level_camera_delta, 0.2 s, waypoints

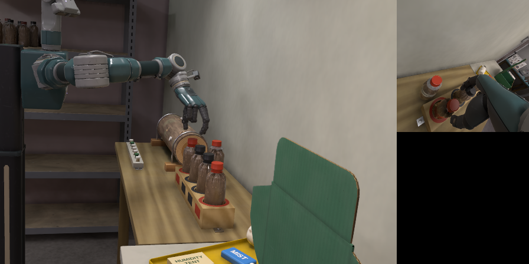R 6 279 1456, 0 100 -1, 73 0 -68, 65, tips 17 8 125, 23 85 126, 6 90 125, -10 40 66, -22 39 59. Base. Camera 489, 1 20 98, 100 -7 0

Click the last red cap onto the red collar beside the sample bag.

R490470510500500500496t497501500i500499500m500495500r500500500l500500500 B500500500
